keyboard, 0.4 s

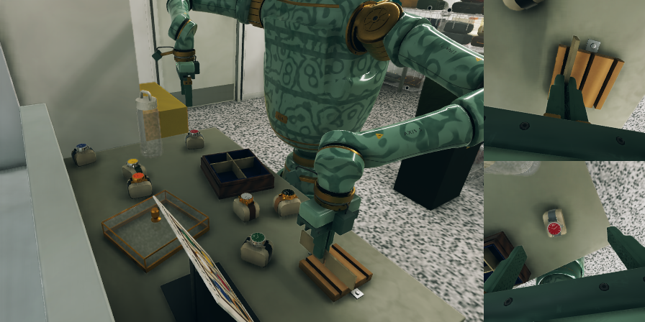R -173 363 1072, 0 100 1, -27 -1 96, 110. L 171 467 484, 0 100 0, 85 0 53, 3. Base. Camera 539, 2 49 87, 100 -3 0

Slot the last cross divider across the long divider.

L> a24 r58 w48 q13 x3
